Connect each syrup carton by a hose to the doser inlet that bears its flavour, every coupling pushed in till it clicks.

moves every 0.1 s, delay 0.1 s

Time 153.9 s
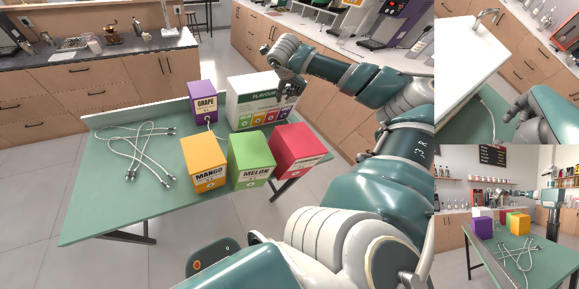C553 R570595385500600499590500544014t515526625i515567625m507543574r490540566l478539559e598548308

B482549452
B480555446
B481554446
B483548452
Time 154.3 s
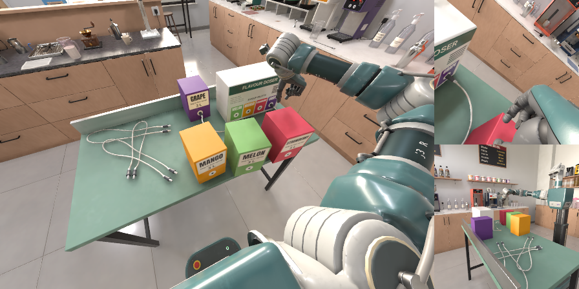C553 R569594384500600500590500544014t515526625i515567625m507543574r490540566l478539559e599548313

B487538462
B491523476
hold
hold
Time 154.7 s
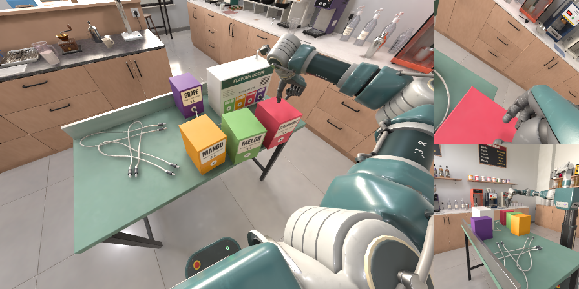C553 R571594386500600500590500544014t515526625i515567625m507543574r490540566l478539559e600548310

hold
hold
hold
hold
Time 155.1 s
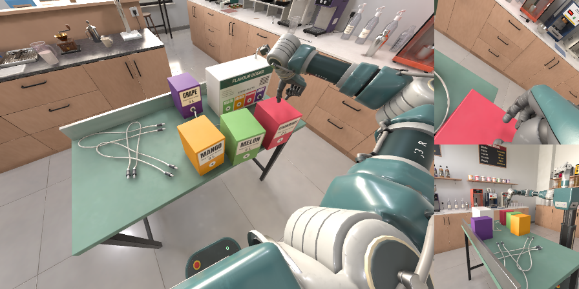C553 R570595385500600499590500544014t515526625i515567625m507543574r490540566l478539559e598548308

hold
hold
hold
hold
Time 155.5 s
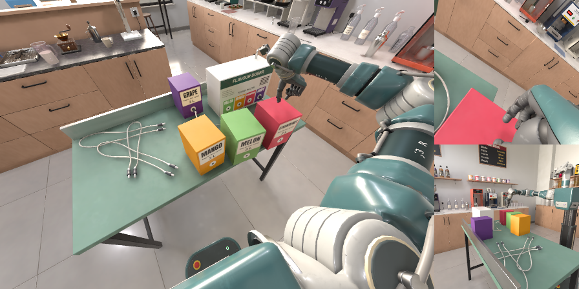C553 R570594385500600500590500544014t515526625i515567625m507543574r490540566l478539559e599548308

R499501498
R499504498
R498505499
R497504499
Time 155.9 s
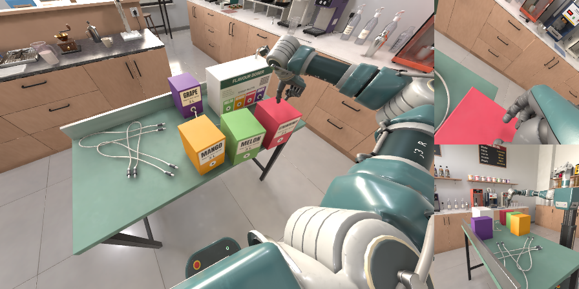C553 R570596385500600500590500544014t515526625i515567625m507543574r490540566l478539559e599548308

R497502499
hold
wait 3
R500499499
hold
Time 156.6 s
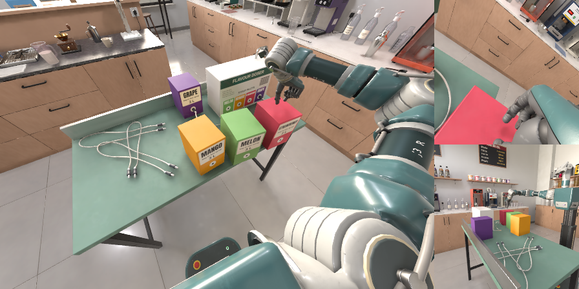C553 R569597385500600500590500544014t515526625i515567625m507543574r490540566l478539559e599548309

R500499499
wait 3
Rt500498500i500504500m500500501
Rt500484502i500520500m499504511r500499505l501499501
Rt497463498i501542494m497527535r498510529l501499516
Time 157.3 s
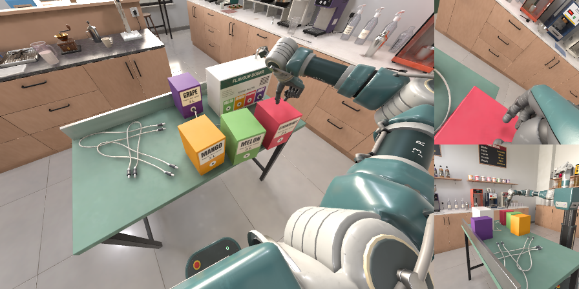C553 R569597385500600500590500544015t515526625i515568625m507543574r490540566l478539559e599548309

Rt498449488i503552485m495565538r495545548l497520540
Rt499455482i503542482m497579522r497577538l492562539
Rt500471483i505524486m500559502r495579511l489584509
Rt502486489m502527494r502551491l491566487
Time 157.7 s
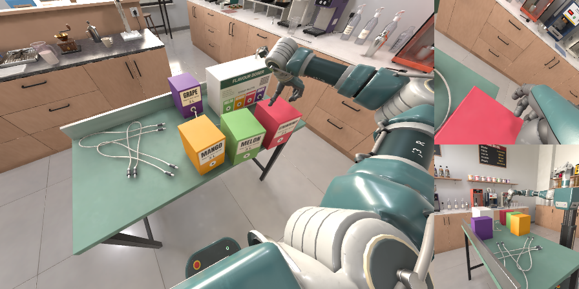C553 R569597385500600500590500544096t513477617i517620614m502599616r485577615l476557600e599548309

Rm502511495r502521490l498532480
Rr503508495l501509490
R499503499m500504498r501504498
R498510500
